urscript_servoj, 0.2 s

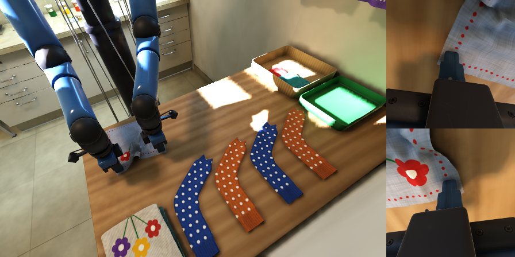R joints -8 22 61 0 -83 -85, 557 -146 13, 0 0 -100, 100 5 0, 0. L joints -22 27 53 0 -80 -65, 548 23 13, 0 -1 -100, -100 -5 0, 0. Torso joints 770. Base. Camera 977 17 601, -60 21 -77, 43 90 -8
servoj([-0.1462, 0.3880, 1.0587, -0.0037, -1.4473, -1.4759]) # right
rq_move(255) # right
servoj([-0.3887, 0.4763, 0.9172, 0.0040, -1.3893, -1.1296]) # left
rq_move(255) # left
set_torso([0.770])
set_base([0.000, 0.000, 0.0000])

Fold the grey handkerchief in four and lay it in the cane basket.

servoj([-0.1465, 0.3898, 1.0517, -0.0039, -1.4420, -1.4756]) # right
servoj([-0.3886, 0.4779, 0.9104, 0.0042, -1.3839, -1.1296]) # left
set_base([0.000, 0.000, 0.0002])
